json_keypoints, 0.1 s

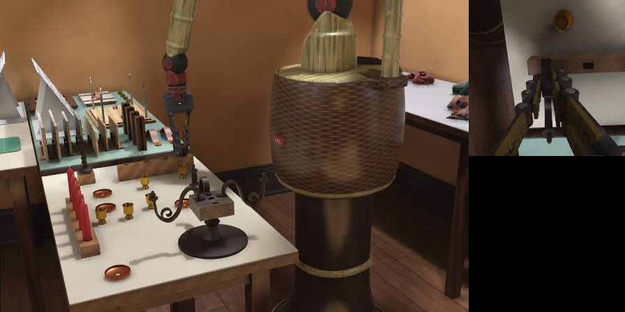R 378 -333 836, 1 7 -100, 100 -6 0, 13. Base. Camera 958 1289 1378, -41 -86 -32, -90 44 -3
{"arm": {"points": [377.4, -341.2, 955.7, 361.5, -332.0, 836.0, 394.4, -334.0, 836.0]}, "base": [0.0, 0.0, 0.000]}

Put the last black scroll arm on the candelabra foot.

{"arm": {"points": [377.4, -341.2, 962.8, 367.3, -332.3, 843.1, 387.3, -333.5, 843.0]}, "base": [0.2, 0.0, 0.000]}
